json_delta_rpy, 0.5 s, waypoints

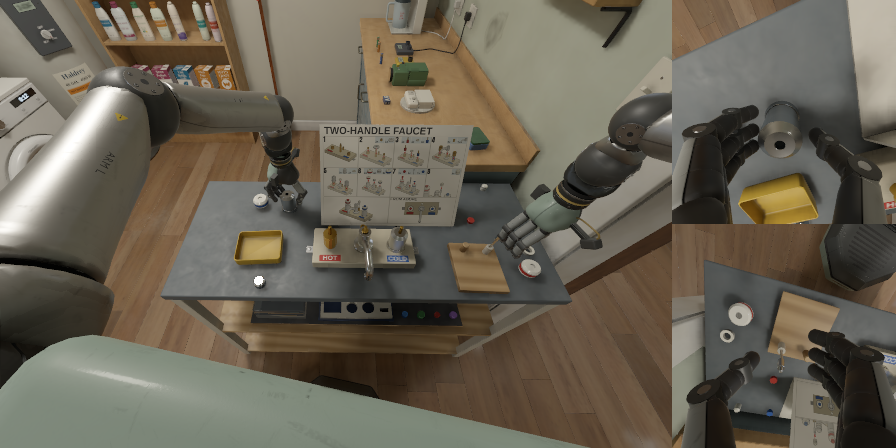R 544 -356 159, 0 0 -100, -49 87 0, 56, tips 0 -38 145, 23 36 147, 0 36 147, -23 35 147. L 665 274 52, 2 2 -100, -24 -97 -2, 57, tips 0 38 145, 23 -37 147, 0 -37 147, -23 -36 147. Base. Head 11 53. Camera 129 13 678, 59 12 -80, 19 -98 0

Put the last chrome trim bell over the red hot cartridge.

{"right": {"position": {"x": -0.1, "y": 0.0, "z": 0.1}, "thumb": {"thumb_x": 0.0, "thumb_y": -0.6, "thumb_z": 0.1}, "index": {"index_x": 0.0, "index_y": -0.3, "index_z": -0.1}, "middle": {"middle_x": 0.0, "middle_y": 0.4, "middle_z": 0.0}, "ring": {"ring_x": 0.0, "ring_y": 0.3, "ring_z": 0.0}}, "left": {"position": {"x": -0.5, "y": 0.2, "z": -0.8}, "grip": 0.31, "thumb": {"thumb_x": 0.0, "thumb_y": -10.6, "thumb_z": 0.0}, "index": {"index_x": 0.0, "index_y": 10.8, "index_z": 0.0}, "middle": {"middle_x": 0.0, "middle_y": 10.8, "middle_z": 0.0}, "ring": {"ring_x": 0.0, "ring_y": 10.8, "ring_z": 0.0}}, "base": {"forward": -0.1, "left": 0.0, "turn_left": 0.0}}
